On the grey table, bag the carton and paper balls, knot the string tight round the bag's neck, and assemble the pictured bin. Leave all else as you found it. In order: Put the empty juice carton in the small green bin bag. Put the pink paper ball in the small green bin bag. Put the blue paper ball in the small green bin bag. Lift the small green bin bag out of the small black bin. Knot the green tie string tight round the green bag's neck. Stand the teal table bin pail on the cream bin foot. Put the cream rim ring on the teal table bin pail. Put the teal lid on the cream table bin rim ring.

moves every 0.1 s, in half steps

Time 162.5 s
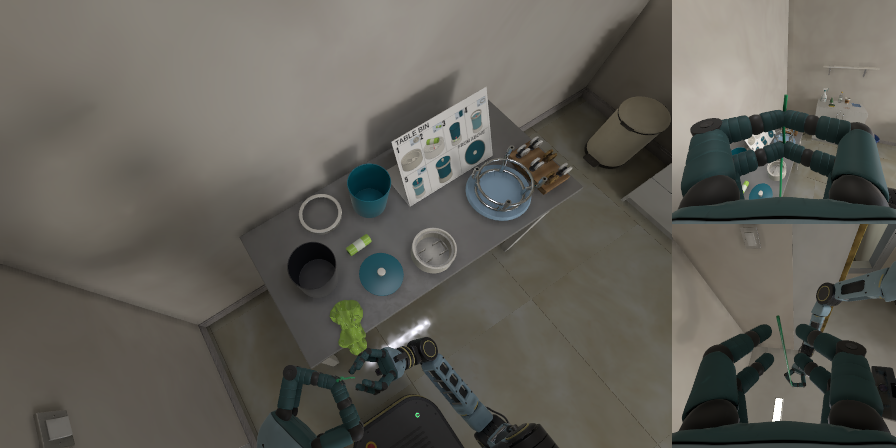C566 R491745251421447469541493409024t519480631i519520631m481520631r481480631e583793212 L489622252563500578578500437000t519505608i519495608m481495608r481505608e428683171

Rt500505502i500497501
Rt500509499i500492498
Rt500510498
Rt500512496i500492498
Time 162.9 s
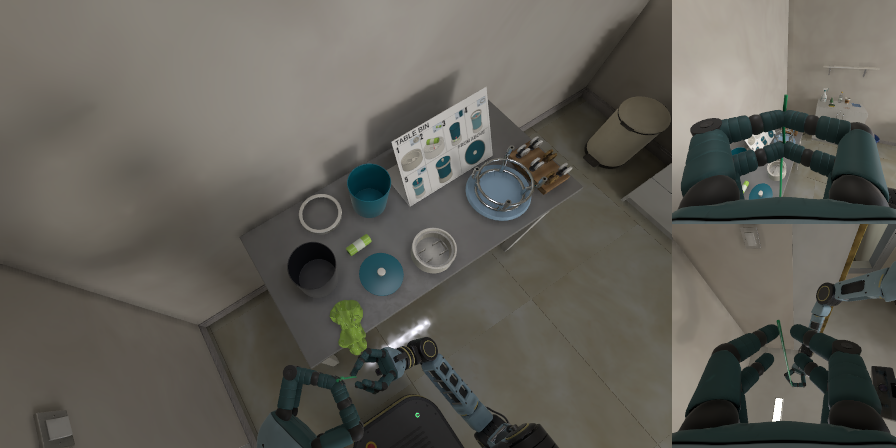C566 R491745251421447469541493409008t519489630i519513630m481520631r481480631e583793212 L489622252563500578578500437000t519505608i519495608m481495608r481505608e428683171

Rt500510497i500493497
Rt500509497i500493497
Rt500508497i500493497
Ri500493497
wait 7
Rt500491503i500505502
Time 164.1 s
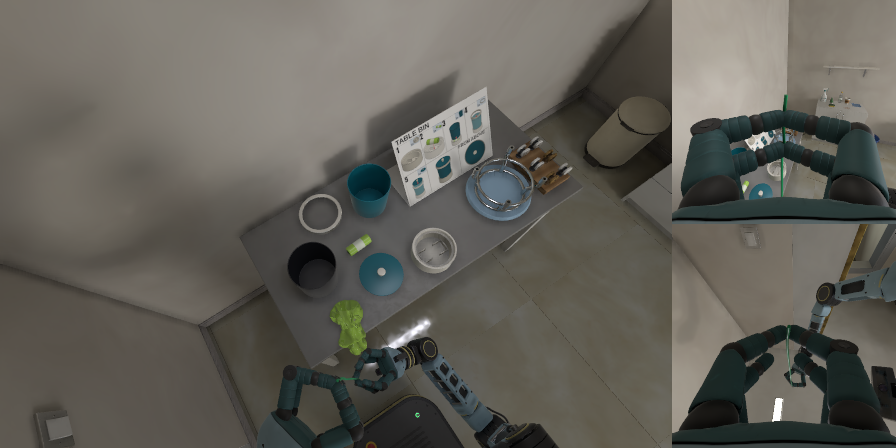C566 R491745251421447469541493409000t519497628i519510629m481520631r481480631e583793212 L489622252563500578578500437000t519505608i519495608m481495608r481505608e428683171

hold
Rt500491502
Rt500493501
Ri500502501
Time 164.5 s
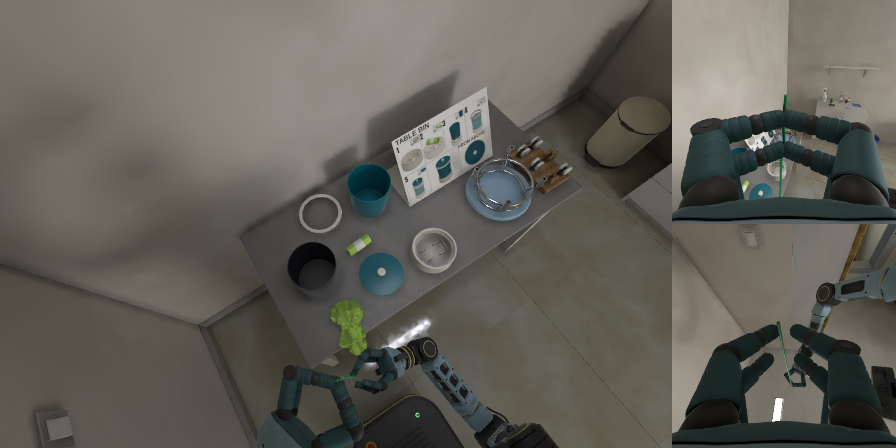C566 R491745251421447469541493409010t519488631i519514630m481520631r481480631e583793212 L489622252563500578578500437000t519505608i519495608m481495608r481505608e428683171

hold
hold
hold
hold
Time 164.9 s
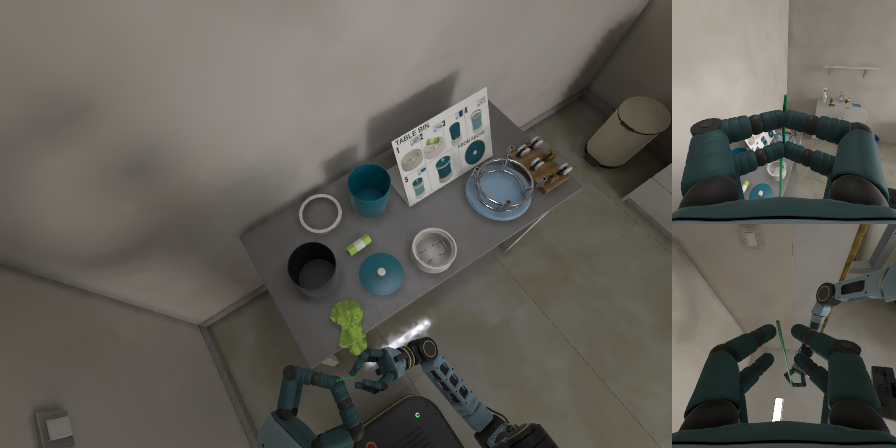C566 R491745251421447469541493409015t519485631i519515631m481520631r481480631e583793212 L489622252563500578578500437000t519505608i519495608m481495608r481505608e428683171

hold
R502500501
R503502503
hold
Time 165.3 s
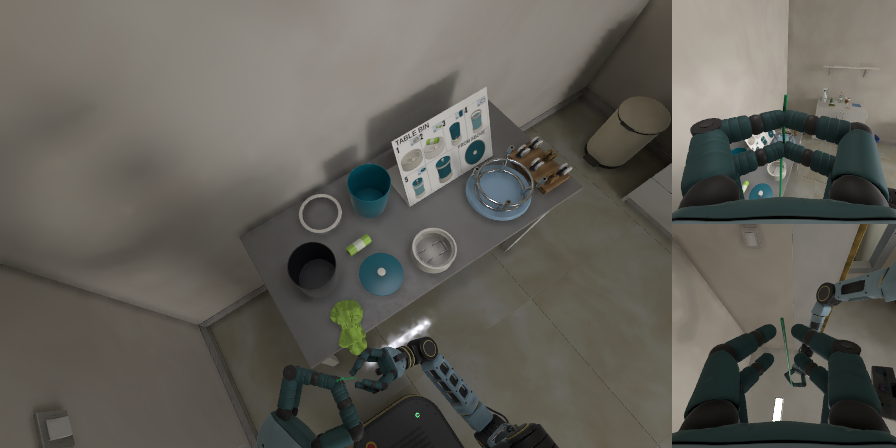C566 R491745252421447469541493409015t519485631i519515631m481520631r481480631e583793212 L489622252563500578578500437000t519505608i519495608m481495608r481505608e428683171

hold
hold
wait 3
R505500503
R507502504
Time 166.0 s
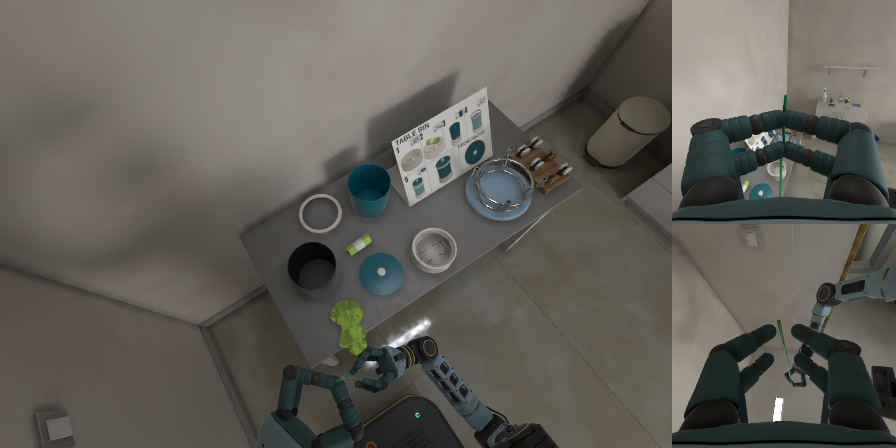C566 R491746252421447469541493409015t519485631i519515631m481520631r481480631e583793213 L489622252563500578578500437000t519505608i519495608m481495608r481505608e428683171

hold
hold
R502500499
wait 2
Rt500503500i500497500
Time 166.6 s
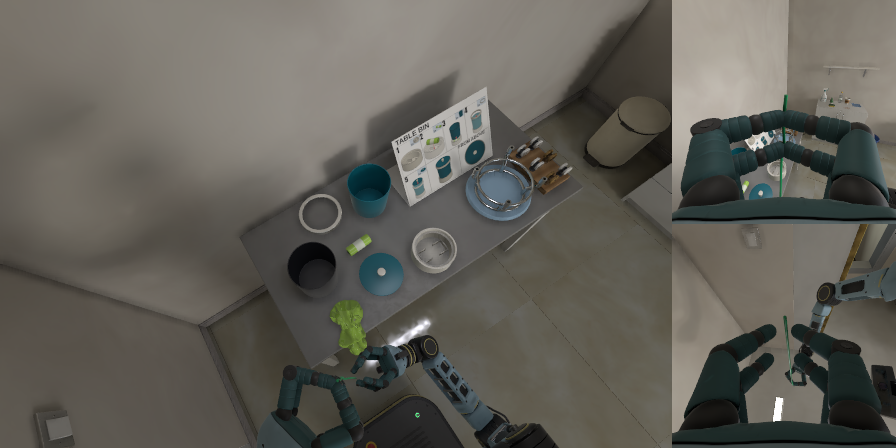C566 R492746253421447469541493409015t519485631i519515631m481520631r481480631e583793213 L489622252563500578578500437000t519505608i519495608m481495608r481505608e428683171

hold
hold
hold
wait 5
Rt500511496i500492497
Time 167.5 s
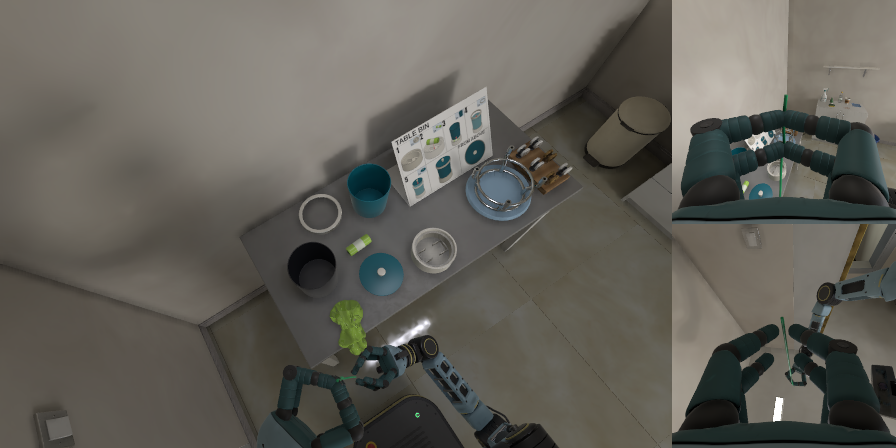C566 R492746253421447469541493409009t519488631i519512631m481520631r481480631e583793213 L489622252563500578578500437000t519505608i519495608m481495608r481505608e428683171

hold
Rt500510496i500493497
Rt500509497i500493497
hold
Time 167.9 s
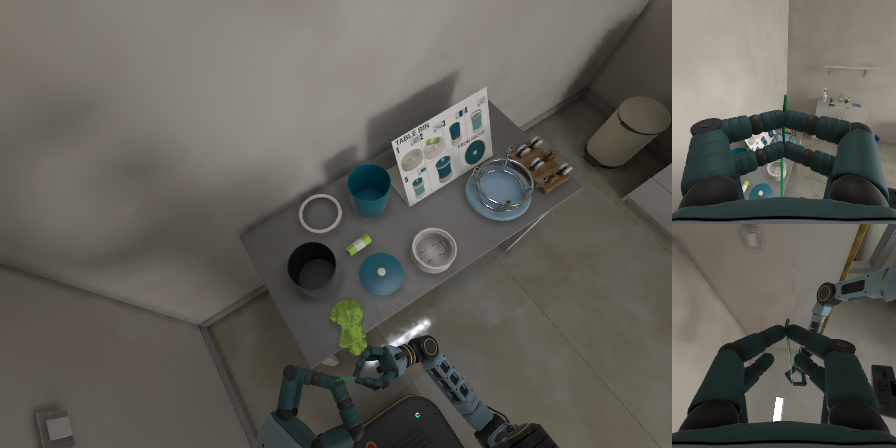C566 R492746253421447469541493409000t519495629i519509630m481520631r481480631e583793213 L489622252563500578578500437000t519505608i519495608m481495608r481505608e428683171

hold
hold
hold
hold
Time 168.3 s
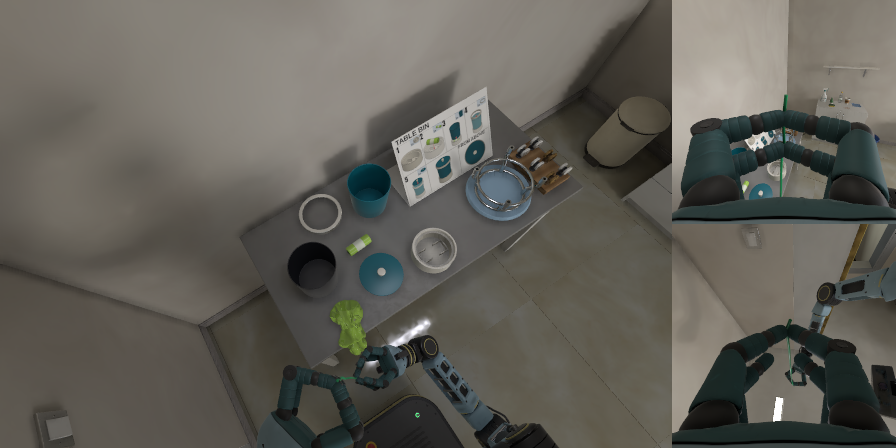C566 R492746253421447469541493409000t519496629i519510630m481520631r481480631e583793213 L489622252563500578578500437000t519505608i519495608m481495608r481505608e428683171

hold
hold
hold
hold
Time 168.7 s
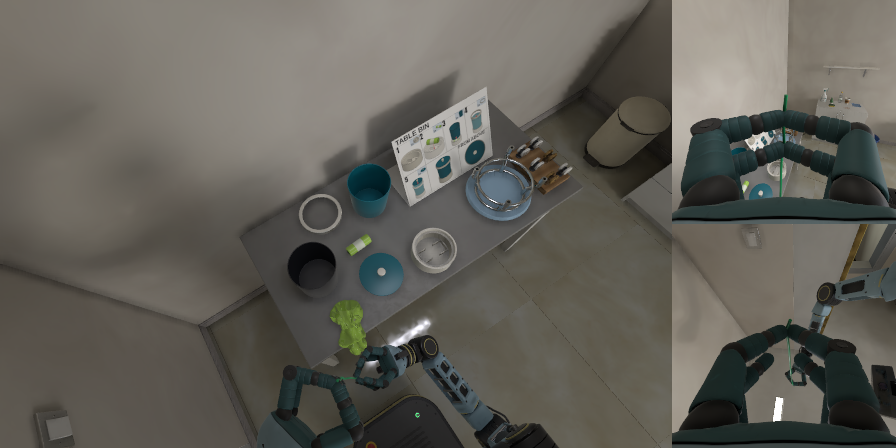C566 R492746253421447469541493409000t519496629i519510630m481520631r481480631e583793213 L489622252563500578578500437000t519505608i519495608m481495608r481505608e428683171

hold
hold
hold
hold
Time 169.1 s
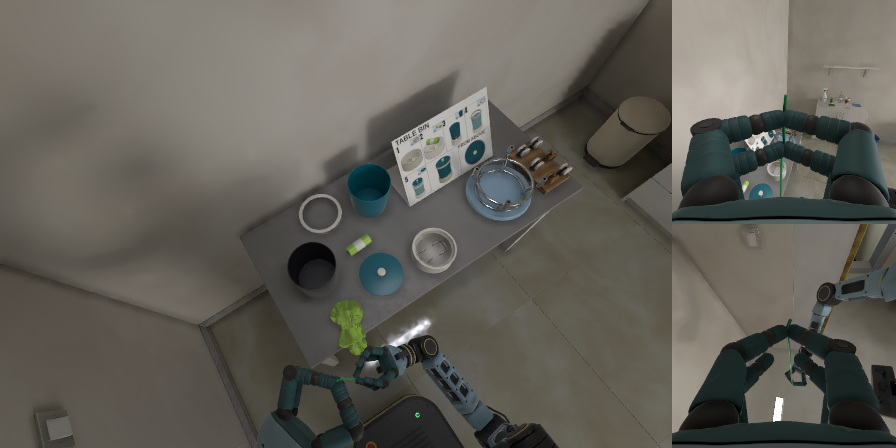C566 R492746253421447469541493409000t519496629i519510630m481520631r481480631e583793213 L489622252563500578578500437000t519505608i519495608m481495608r481505608e428683171

hold
R499496502489492493500 L490520509
R496494507477486486500e514498527 L479542521500502500500
R493492511469480480500 L468558532
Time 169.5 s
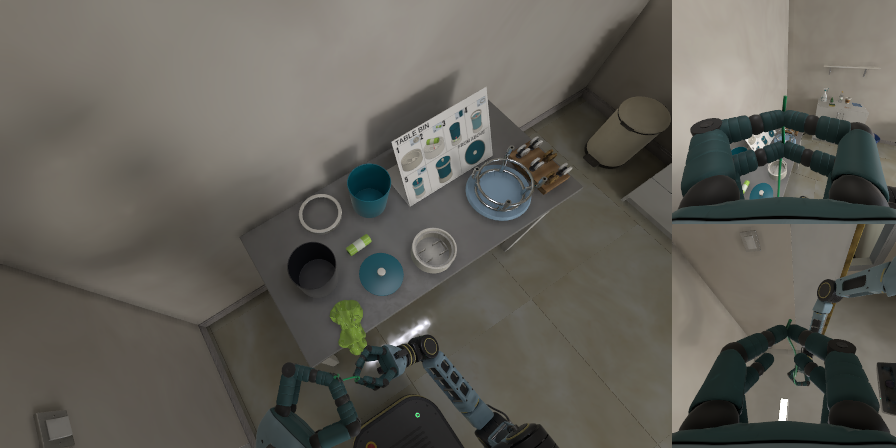C566 R491746253420448469544486411000t519496629i519510630m481520631r481480631e584793215 L488625253563500578578500437000t519505608i519495608m481495608r481505608e426685171

R493492511466478477500 L465562535
R493492511466478477500 L467562535500502500500
R495492510467478479500 L470560532
R495490510467480479500 L469558530499502502500
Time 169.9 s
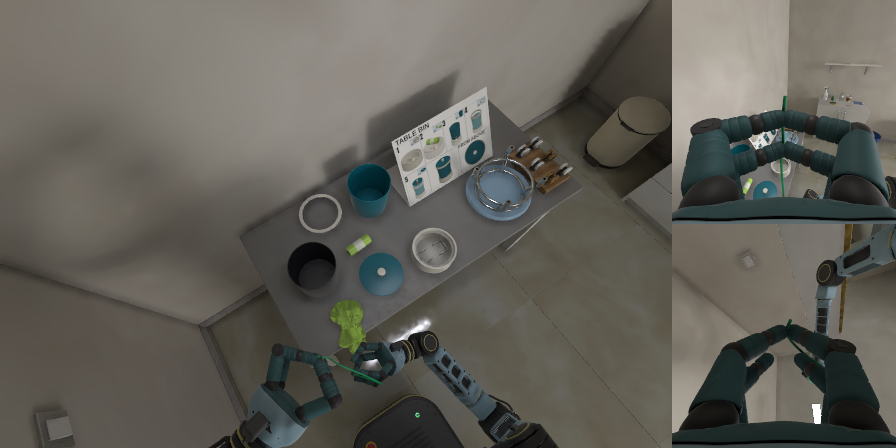C566 R490744256418453468551462423000t519496629i519510630m481520631r481480631e587792221 L481636260564499577577500436000t519505608i519495608m481495608r481505608e422693172

R493490511467478479500 L469558530499502502500
R493490512467478479500 L469558530
R493492512467478479500 L471556529500502500500e486536502
R493492512466482477500 L473554529500502500500
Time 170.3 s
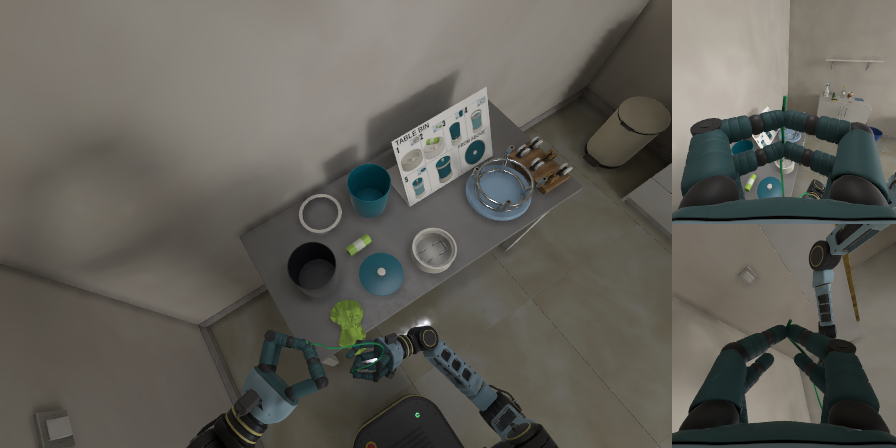C566 R488743258416457466554441440000t519497629i519510630m481520631r481480631e588791228 L475646265564500576576500436000t519505608i519495608m481495608r481505608e419700173

R493490511466484477500 L476552526500504500500
R493490511466484477500 L478550523
R493490511464486475500e517484543 L477548521
R493490512464486475500e517482545 L479548521500502500500
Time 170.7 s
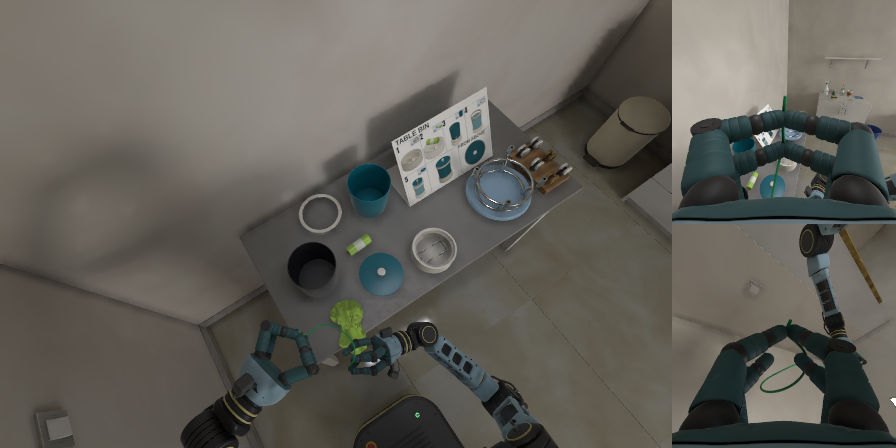C566 R486742260414462466550425457000t518497629i519510630m481520631r481480631e591789235 L471655269566500575575500434000t519505608i519495608m481495608r481505608e417707174

R493490512464486475500 L481546520
R493490512464486477500 L483544520498504501500
R491490513464486477500 L482542518
R491490511464486475500 L482542518500504500500
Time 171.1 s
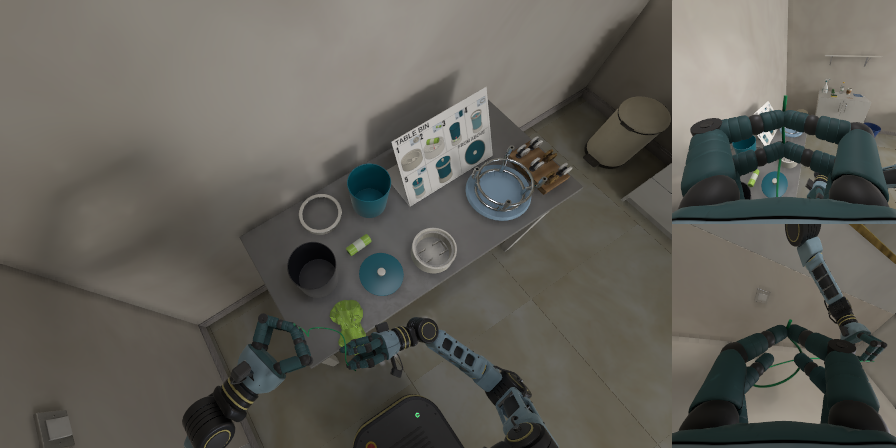C566 R484740262411469466539410482000t518497629i519510630m481520631r481480631e593786242 L467664273567500574574500433000t519505608i519495608m481495608r481505608e416712175

R491492511465486475500 L482544518
R493492512465486475500 L482544518501502502500
R493490512464486475500 L484542517501502502500
R493490511464486475500 L486538515500504500500
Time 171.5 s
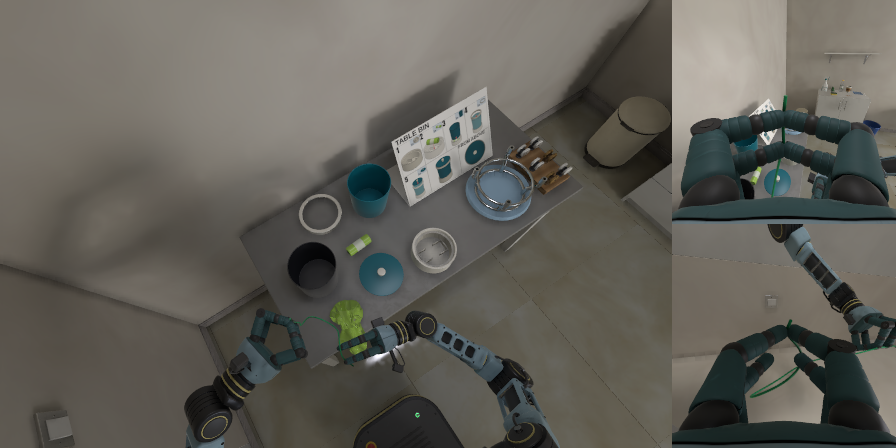C566 R483739265410474465527404502000t518497629i519510630m481520631r481480631e594782249 L464671276568500573573500432000t519505608i519495608m481495608r481505608e416717176

R493490511464486475500e504470543 L486538515e499520504
R493490511466486477500e502470541 L485538513
R495492510464486477500 L485536513500502500500
R495492510464488477500 L487534512
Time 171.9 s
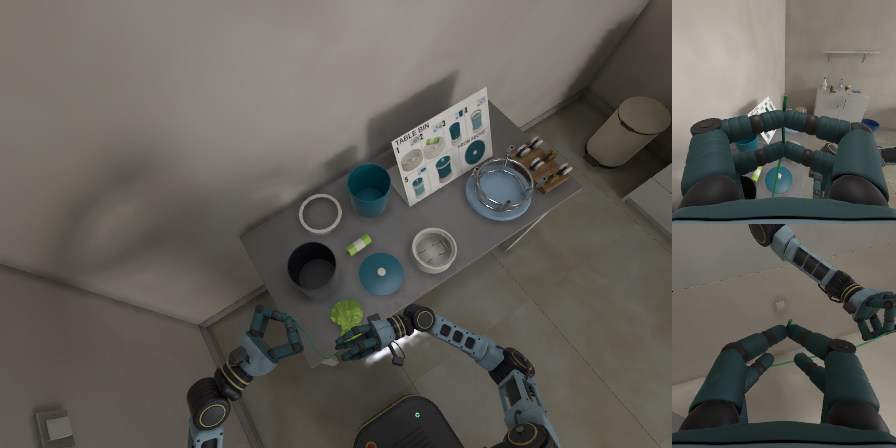C566 R481738267410480461509404528000t518497629i519510630m481520631r481480631e594777256 L461678280569500572572500431000t519505608i519495608m481495608r481505608e416721176

R495492510464490475500 L489532512501504502500
R494492508464492475500 L489532512
R494492508462494476500 L490532509
R494492508462494476500 L490530509500502500500
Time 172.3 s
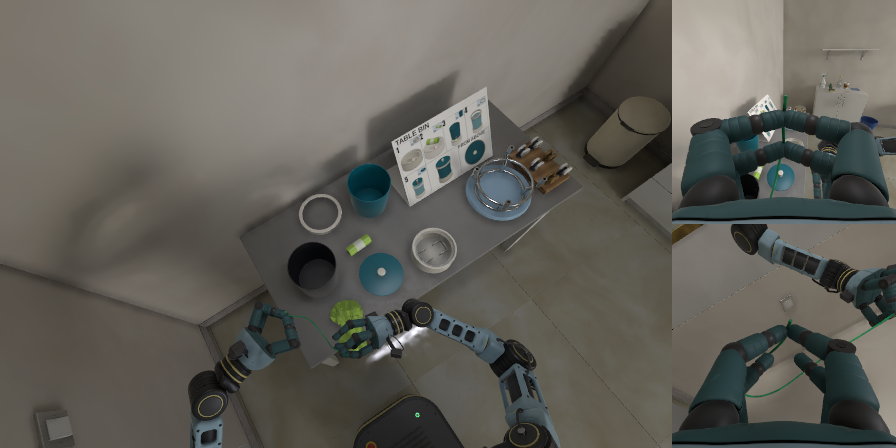C566 R480737268410484460495412546000t518497629i519510630m481520631r481480631e595772261 L459683282571500571571501429000t519505608i519495608m481495608r481505608e416724178

R494494508462496476500 L492528507
R496492507462496476500 L492528507500502500500
R496492507462496478500e505472524 L493526506500502500500
R496492507460494478500 L493526506
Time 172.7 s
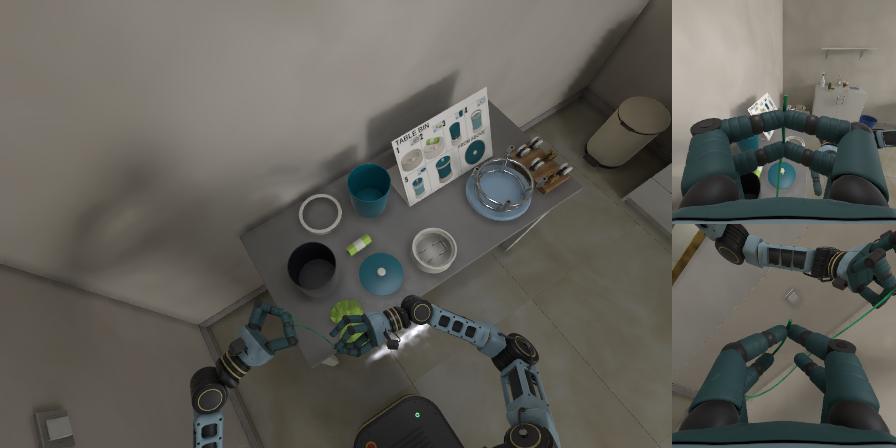C566 R478736270409489461479429567000t518497629i519510630m481520631r481480631e595768265 L457689284572500570570500428000t519505608i519495608m481495608r481505608e416727178

R495494506462494476500 L493524504500504500500
R495494506462496476500 L493524504
R495494506462496476500 L493522504
R495494506462496476500 L495522504500502500500
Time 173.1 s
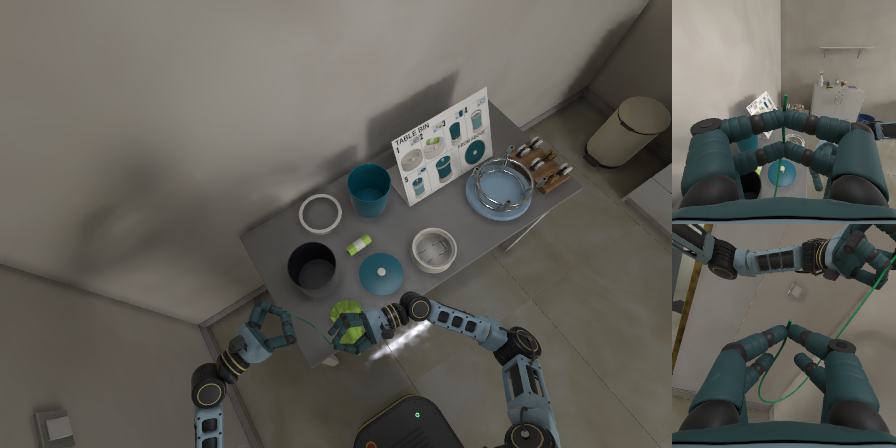C566 R477735272409493460468451581000t518497629i519510630m481520631r481480631e596763268 L455694285573500569569500427000t519505608i519495608m481495608r481505608e417730179

R497494505462496476500 L497522503
R497494505462496478500 L496520501500502500500
R497494505465496479500 L498518501
R499496502475496485500 L498512501500502500500
